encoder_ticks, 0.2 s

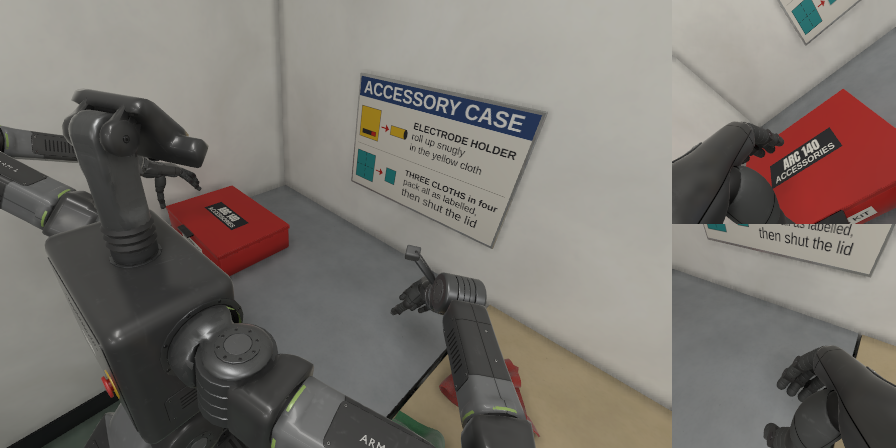R joints 85 79 -79 116 98 -52 41, 426 -251 994, -18 52 -84, 98 12 -13, 40, tips 15 20 124, 21 74 126, 4 74 125, -13 75 122, -28 77 109. L joints 51 141 -64 132 133 -20 -25, 272 470 1047, 21 -2 -98, -98 4 -22, 96, tips 15 12 123, 21 -106 124, 4 -106 125, -13 -107 122, -27 -101 104. Torso joints 277. Base. Camera -89 -469 1559, 64 53 -55, 67 -74 5
3010,2949,1148,3371,3162,1451,2509,40,15,20,124,21,74,126,4,74,125,-13,75,122,-28,77,109,2628,3648,1321,3545,3562,1826,1768,96,15,12,123,21,-106,124,4,-106,125,-13,-107,122,-27,-101,104,277,0,0,2048

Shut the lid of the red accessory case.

done
